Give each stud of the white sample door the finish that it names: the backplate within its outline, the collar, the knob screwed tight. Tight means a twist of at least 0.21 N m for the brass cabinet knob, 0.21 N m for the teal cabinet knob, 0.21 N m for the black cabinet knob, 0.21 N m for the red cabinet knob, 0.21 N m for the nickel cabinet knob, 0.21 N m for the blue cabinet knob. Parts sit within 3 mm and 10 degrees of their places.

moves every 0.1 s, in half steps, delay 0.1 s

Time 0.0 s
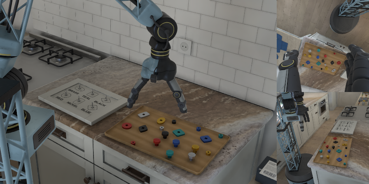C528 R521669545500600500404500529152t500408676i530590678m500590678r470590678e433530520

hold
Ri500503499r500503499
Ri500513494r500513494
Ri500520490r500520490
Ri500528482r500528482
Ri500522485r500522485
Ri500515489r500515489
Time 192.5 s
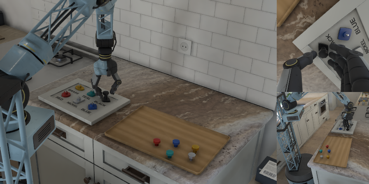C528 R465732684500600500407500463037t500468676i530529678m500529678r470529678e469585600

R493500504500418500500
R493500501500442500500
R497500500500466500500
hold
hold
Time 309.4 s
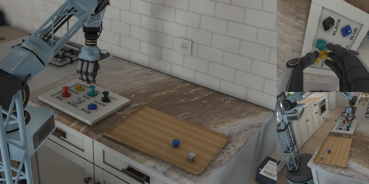C528 R440722704498599488473488404026t500476675i530517676m500526678r470518676e460595614

R427508569500436500500
R452514546503458500500
R473520524503476500500
R492518509
R497510503
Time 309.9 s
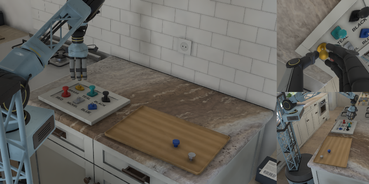C528 R428726714502599488508488401026t500476675i530517676m500526678r470518676e453604623

R500504500
R500502497500500500500
hold
hold
hold
hold
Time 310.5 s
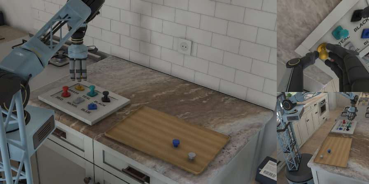C528 R428727714502599489508489401026t500476675i530517676m500526678r470518676e453605623

R501500496
R501502496501500501500
R501506496
R500508497
R499512499
R499512499
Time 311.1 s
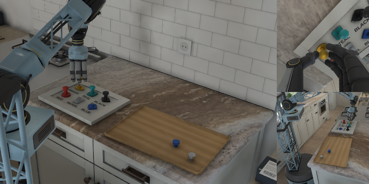C528 R428728714501599489508489401026t500476675i530517676m500526678r470518676e454605623

R499510499
R500508500
R500508500
R500508500
R500508500
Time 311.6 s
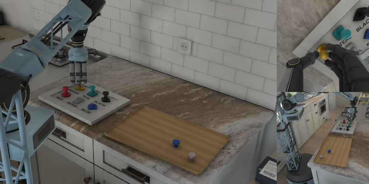C528 R428730714501599489508489401026t500477675i530517676m500526678r470518676e454606623

hold
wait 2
R501498499
R501488499
R501484501
R501482501
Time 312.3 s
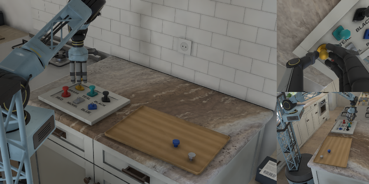C528 R428729714501599489508489401026t500477675i530517676m500527678r470518676e454605623

R501488501
R500492500
R500496500
hold
hold
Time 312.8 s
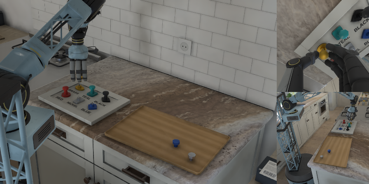C528 R429727714501599489508489401026t500477675i530517676m500527678r470518676e454604623

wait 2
R499502499
R497506497503500500500
R497508497
R497508497503500500500
R499510499
R500510500
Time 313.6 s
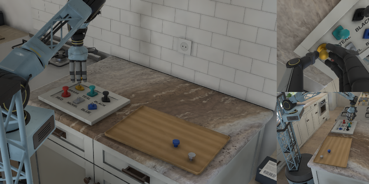C528 R428729714501600491508491401026t500477675i530517676m500527678r470518676e454604622

R500506500
R500504500
hold
R500502500
Rt500506499m500487496
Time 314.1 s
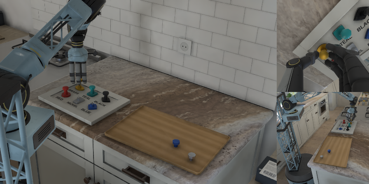C528 R428730714501600491508491401026t500477675i530517676m500527678r470518676e454605623

hold
hold
hold
R500500500
R500502500t500508498i500499500
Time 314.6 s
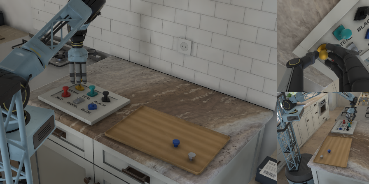C528 R428731714501600491508491401027t500476676i530517676m500526678r470518676e454605623

R500504500
R500504500
hold
Rm500486496r500499500
hold
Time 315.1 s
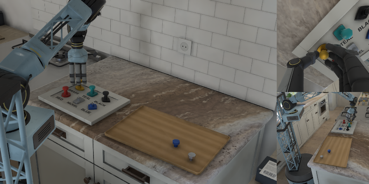C528 R428731714501600491508491401026t500477676i530516676m500527678r470517676e454605623

hold
R501500499503508500500
R501500499507518501500
R503498500508534500500e508486489
R503498500508552500500
R503500500508572497500
